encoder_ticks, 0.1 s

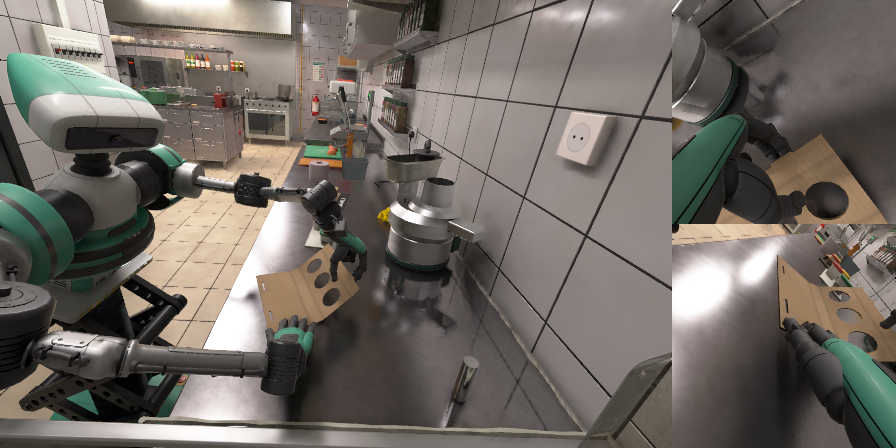R joints -67 137 60 72 157 -62 -100, 577 -159 791, 4 20 -98, -18 97 19, 30, tips 56 104 74, 27 143 97, 4 154 101, -18 144 98, -40 123 85. L joints 98 6 -65 59 44 -98 70, 672 28 905, -15 -8 -99, -88 -45 17, 34, tips 15 -22 124, 24 -71 125, 6 -71 125, -10 -40 66, -21 -39 60. Torso joints 148. Base. Camera 693 -606 1345, -7 90 -43, 99 11 7
1283,3608,2730,2865,3837,1338,911,30,56,104,74,27,143,97,4,154,101,-18,144,98,-40,123,85,3158,2121,1304,2723,2553,928,2845,34,15,-22,124,24,-71,125,6,-71,125,-10,-40,66,-21,-39,60,148,0,0,2048

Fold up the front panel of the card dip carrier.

1294,3630,2696,2865,3792,1362,940,15,56,104,75,27,128,111,5,127,123,-18,143,99,-40,123,85,3171,2104,1319,2629,2568,955,2784,33,15,-22,124,23,-69,125,6,-71,125,-10,-40,66,-21,-39,60,147,0,0,2048
